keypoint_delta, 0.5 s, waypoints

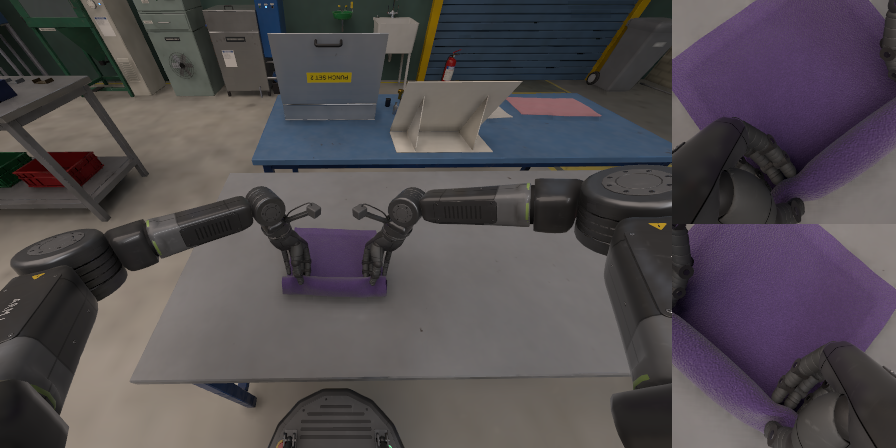R 91 558 323, -15 73 -67, -19 64 75, 18, tips 15 30 124, 21 63 125, 4 65 125, -12 59 122, -28 61 109. L -87 558 327, 16 73 -66, -19 -64 -75, 20, tips 15 -29 124, 21 -64 125, 4 -66 125, -12 -60 122, -28 -62 109. Base. Head 0 46. Camera 607, 0 73 68, 100 0 0

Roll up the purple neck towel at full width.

R500508512498488492500486482t500500500i500500500m500500500r500500500l500500500 L500509513500488493498486482t500498500i500501499m500501500r500500500l500501500 B500500500
